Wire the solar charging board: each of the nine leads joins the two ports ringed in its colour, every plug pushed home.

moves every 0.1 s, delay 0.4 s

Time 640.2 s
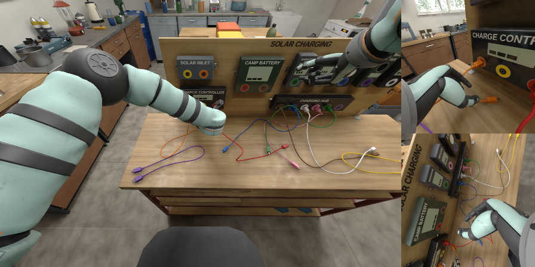C550 R566546337446545571564577500011t513523604i513556606m505536562e624530258 L494609358521579558594500466013t513479604i512443605m505464562e454531301 E500542

L506512511500497500500
L512525522500493500500
L512528522500493500500
L509525517501495500500
L505519511
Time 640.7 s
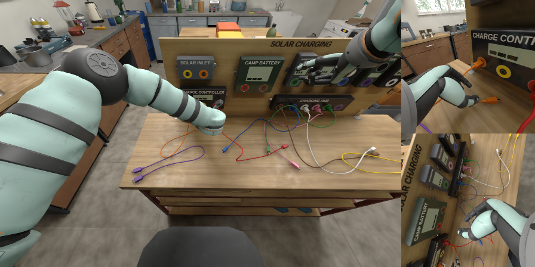C550 R566546337446545571564577500011t513523604i513556606m505536562e624530258 L494609358521579558594500466013t513479604i512443605m505464562e454531301 E500542

L502514505
L500507501500500499500
L499502499
hold
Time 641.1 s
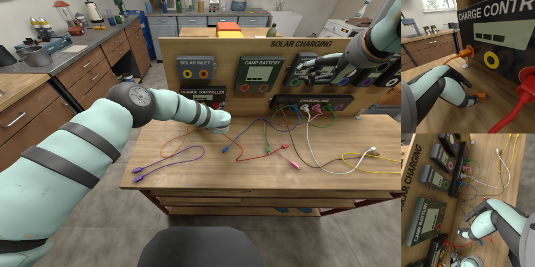C550 R566546337446545571564577500011t513523604i513556606m505536562e624530258 L499621367515579559597500475013t513479604i512443605m505464562e464547300 E500542

hold
Lt500498500i500503500
Lt500496500i500505500
Li500505500
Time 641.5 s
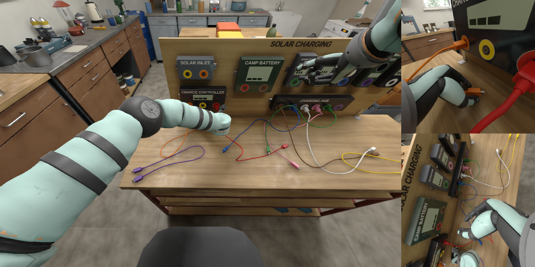C550 R566546337446545571564577500011t513523604i513556606m505536562e624530258 L499625369515579559597500476013t513479604i512443605m505464562e466552300 E500542

Lt500496500i501506500
Lt500497500i501506500
Lt500497500i501506500
Lt500497500i501506500
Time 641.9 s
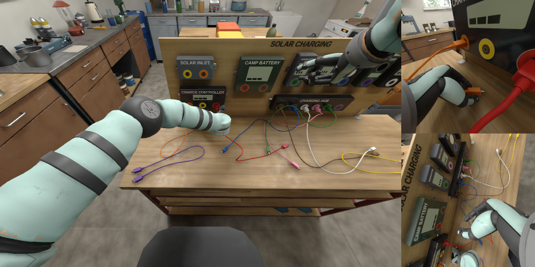C550 R566546337446545571564577500011t513523604i513556606m505536562e624530258 L499625369515579559597500475009t513476604i513445606m505464562e466552300 E500542

Lt501495499i501506498
Lt501485495i502515493m501500498
Lt502476490i504523488m501500497
L499497497t503474488i505523487
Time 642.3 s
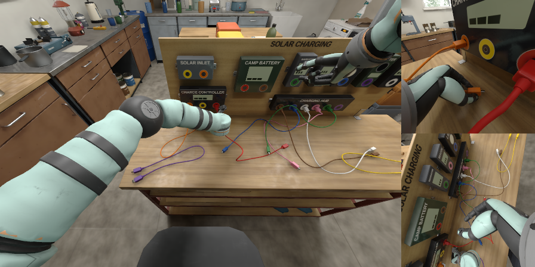C550 R566546337446545571564577500011t513523604i513556606m505536562e624530258 L499625369515579559597500475004t513474604i514451606m505464563e466552300 E500542

L498492490t503474488i505523488m500500497
L496486481t503475489m500500497
L494482470i505524488
L494478464m500500497
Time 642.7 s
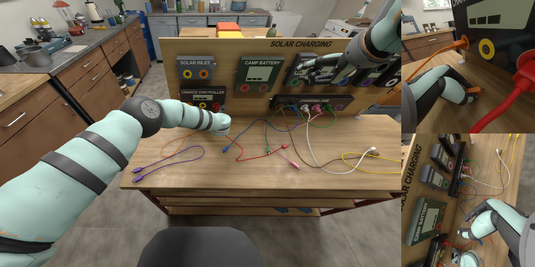C550 R566546337446545571564577500011t513523604i513556606m505536562e624530258 L499625369515579559597500475001t513472604i514453605m506464561e466552300 E500542

L495469467
L496460474
L497454481i505524487m500500498
L497455487e492469493
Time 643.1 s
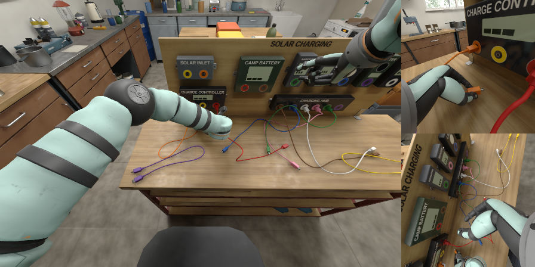C550 R566546337446545571564577500011t513523604i513556606m505536562e624530258 L498618357516579560597500475001t513472604i514453605m506464557e462540301 E500542

L498470493e494481495
Lm500499498e499496499
L499497499
hold
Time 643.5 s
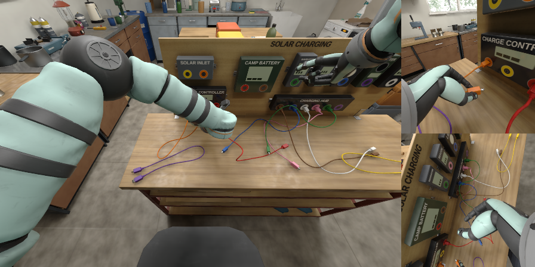C550 R566546337446545571564577500011t513523604i513556606m505536562e624530258 L497603349516579560597500475001t513472604i514453605m506463555e459527299 E500542

hold
B500494500
B500487500
B500486500
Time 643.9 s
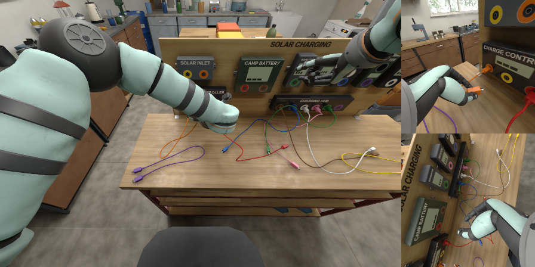C550 R566546337446545571564577500011t513523604i513556606m505536562e624530258 L497598348515579559597500475001t513472604i514453605m506463553e457522298 E500542

hold
hold
hold
hold
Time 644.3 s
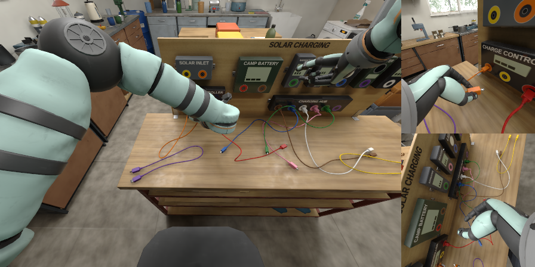C550 R566546337446545571564576500011t513523604i513556606m505536562e624530258 L497598348516579559597500475001t513472604i514453605m506462553e458522298 E500542

hold
hold
hold
hold
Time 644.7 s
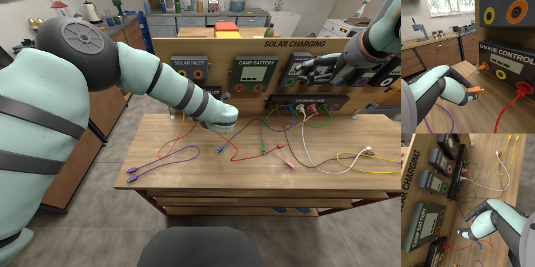C550 R565546337446546571565576500011t513523604i513556606m505536562e624530259 L497598348516579559597499475001t513472604i514453605m506462553e457522298 E500542

hold
hold
Rt500499500i500501499 L496485500497496489500
R496499500500500501500 L497472500493491478500
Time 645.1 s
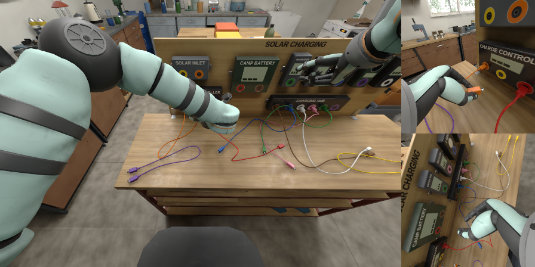C550 R566546337446545571564577500011t513523604i513556606m505536562e623530258 L497598348515579559597500475001t513472604i514453605m506462553e457522298 E500542

R479502506500500505500 L496467500492489474500
R460505513500500510500t500499500i500501500 L495468501492489474500
R450507516500500512500 L494469502492490474500
R449508516501500512500 L495469501493490474500
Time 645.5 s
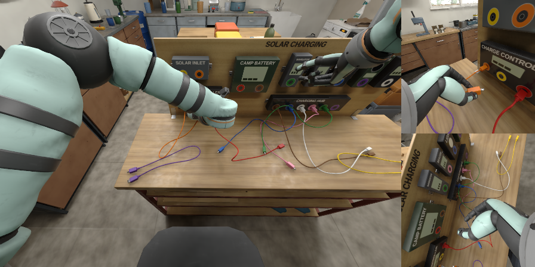C550 R566546337446545571564577500011t513523604i513556605m505536562e624530258 L497594348522579558597488480001t513472604i514453605m506462553e453521298 E500542

R450507516501500512500 L496468500493490474500
R451507515501500513500 L496468500492490474500
R451507514500500513500 L496472503492489474500
R451507515500500512500 L497478508493490476500
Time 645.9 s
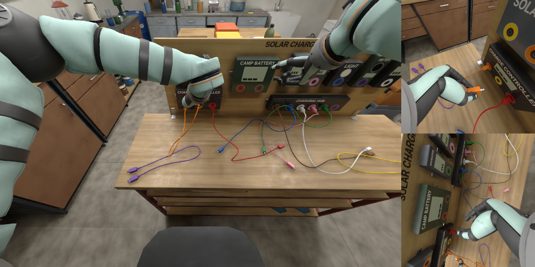C550 R549549343440537571552585500012t513522604i513557605m505536562e619534270 L496580349543572554586450499001t513472604i514453605m506462553e435518298 E500542

R452507516501500512500 L498486521495494484500
R454507515501500512500 L498494532498497492500
R465506511501500511500 L500499530500499497500
R476504507501500508500 L501502522
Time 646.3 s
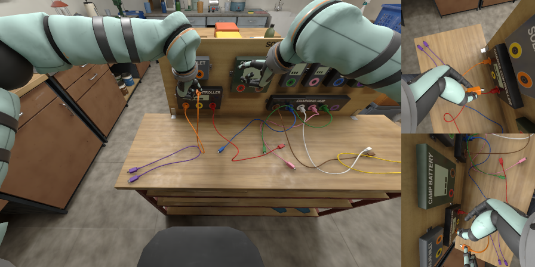C550 R527552350434526571536593499013t513521605i513557605m505536562e608540284 L495567351560558555559422519001t513472604i514453605m506462553e421521297 E500542

R486501503 L501502513
R492499501500500502500 L500500506
R496499499
R499499499
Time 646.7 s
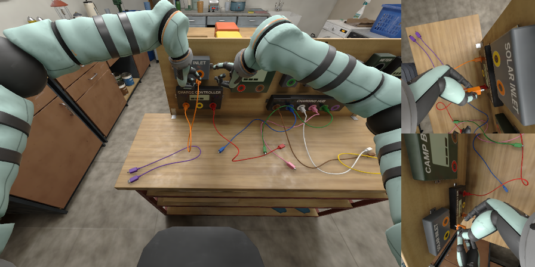C550 R508555356431514571519598500013t513521605i513557605m505536562e595548295 L495566364564553555549416524001t513472604i514453605m506462553e423526298 E500542

hold
hold
hold
hold
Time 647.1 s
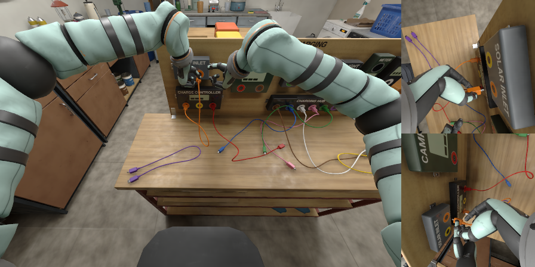C550 R506556357430512571517598500013t513521605i513557605m505536562e593548296 L495566366564553556549416523001t513472604i514453605m506462553e424527299 E500542

hold
L500498498
hold
L500499498
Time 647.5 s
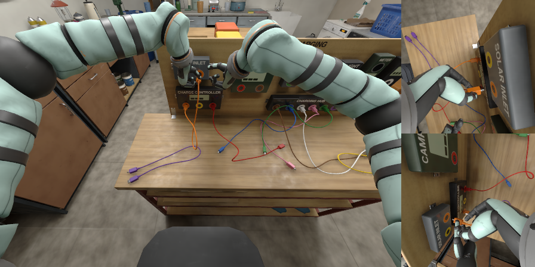C550 R506556357430512571517598500013t513521605i513557605m505536562e593548296 L495566366564553556549416523001t513472604i514453605m506462553e424527299 E500542

hold
hold
hold
R498501504 L501498503502499500500
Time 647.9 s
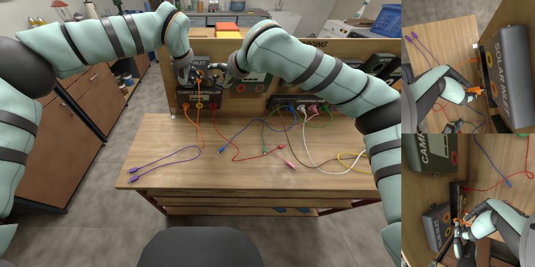C550 R506556357430512571517598500013t513521605i513557605m505536562e593548296 L495566366564553556549416523001t513472604i514453605m506462553e424527299 E500542

R496504509 L502498507505499500500
R494506511 L501498507
R494507510 L500498505
R496509507 L499498504
